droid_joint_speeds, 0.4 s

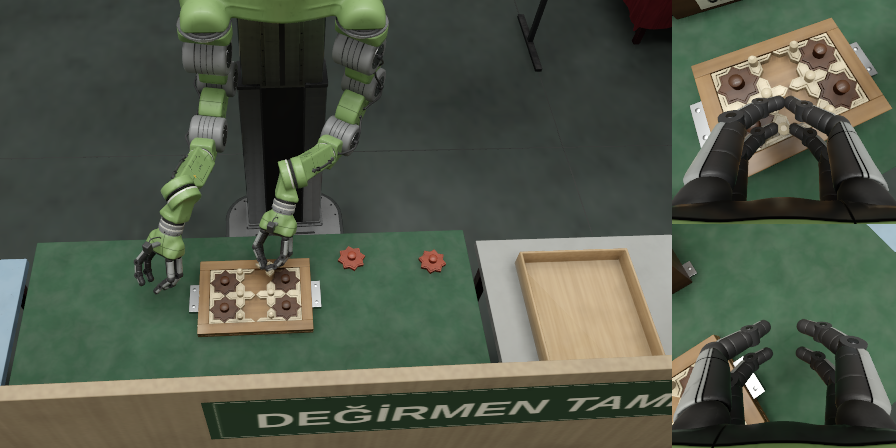R joints 10 -24 83 58 135 98 -98, 586 -355 107, 51 -35 -79, -57 -82 0, 28, tips 18 -22 146, 18 22 146, -18 22 146, -18 -22 146. L joints -33 -19 57 84 146 96 -113, 529 -69 77, 59 -29 -75, -44 -90 0, 0, tips 18 7 146, 18 -7 146, -18 -13 148, -18 14 147. Torso joints 683. Base. Camera 1506 -63 1674, -56 10 -82, 9 99 5

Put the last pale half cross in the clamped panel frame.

[0.00, 0.00, 0.00, 0.00, 0.00, 0.00, 0.00, 0.78, 0.000, 0.000, 0.000, 0.000, 0.000, 0.000, 0.000, 0.000, 0.000, 0.000, 0.000, 0.000, 0.01, -0.02, -0.10, -0.01, 0.08, -0.16, 0.04, 1.00, 0.000, 0.000, 0.000, 0.000, 0.000, 0.000, 0.000, 0.000, 0.000, 0.000, 0.000, 0.000, 0.000, 0.000, 0.000, 0.000]
